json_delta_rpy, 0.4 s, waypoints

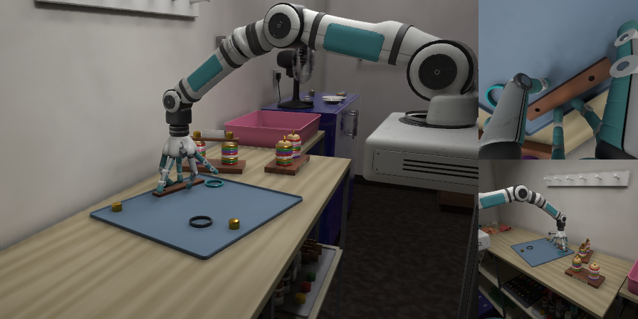R 755 -75 25, 0 0 -100, 97 -25 0, 48, tips 0 -32 147, 113 -36 129, 19 26 146, -19 26 146, -113 -37 129. Base. Camera 36 965 443, 43 -86 -27, -89 -45 0

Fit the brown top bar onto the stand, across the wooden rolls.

{"arm": {"position": {"x": 7.2, "y": -0.9, "z": 0.0}, "thumb": {"thumb_x": 0.0, "thumb_y": -0.4, "thumb_z": -0.8}, "index": {"index_x": 0.3, "index_y": 0.0, "index_z": -0.3}, "middle": {"middle_x": 0.2, "middle_y": 0.0, "middle_z": 0.1}, "ring": {"ring_x": -0.2, "ring_y": 0.0, "ring_z": 0.1}, "little": {"little_x": 0.1, "little_y": -0.1, "little_z": 0.1}}, "base": {"forward": 0.0, "left": 0.0, "turn_left": 0.1}}
